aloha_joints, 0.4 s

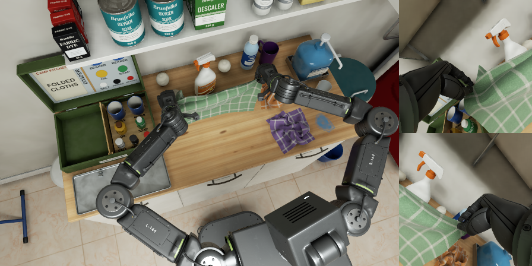R joints 101 47 -97 102 46 -60 69, 646 -176 1154, 34 1 -94, 94 2 34, 0, tips 13 27 104, 18 40 105, 3 39 106, -10 38 102, -24 40 92. L joints 99 47 -97 103 44 -60 70, 643 180 1145, 34 0 -94, -94 1 -34, 0, tips 16 -34 103, 22 -45 106, 3 -37 105, -10 -38 102, -23 -43 92. Torso joints 790. Base. Camera 138 225 2077, 35 -11 -93, -29 -96 1
[1.733, 0.825, -1.689, 1.792, 0.771, -1.045, 1.220, 0.00, 0.016, -0.034, 0.103, 0.022, -0.045, 0.106, 0.003, -0.037, 0.105, -0.010, -0.038, 0.102, -0.023, -0.043, 0.092, 1.755, 0.812, -1.691, 1.774, 0.799, -1.039, 1.202, 0.00, 0.013, 0.027, 0.104, 0.018, 0.040, 0.105, 0.003, 0.039, 0.106, -0.010, 0.038, 0.102, -0.024, 0.040, 0.092, 0.790, 0.000, 0.000, 0.000]

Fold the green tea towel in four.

[1.682, 0.810, -1.737, 1.768, 0.698, -0.996, 1.275, 0.00, 0.016, -0.053, 0.094, 0.016, -0.029, 0.099, 0.004, -0.032, 0.101, -0.010, -0.039, 0.102, -0.023, -0.042, 0.092, 1.693, 0.796, -1.706, 1.746, 0.732, -1.004, 1.230, 0.00, 0.016, 0.052, 0.094, 0.016, 0.026, 0.098, 0.004, 0.031, 0.102, -0.010, 0.039, 0.102, -0.024, 0.041, 0.092, 0.790, 0.000, 0.000, 0.000]
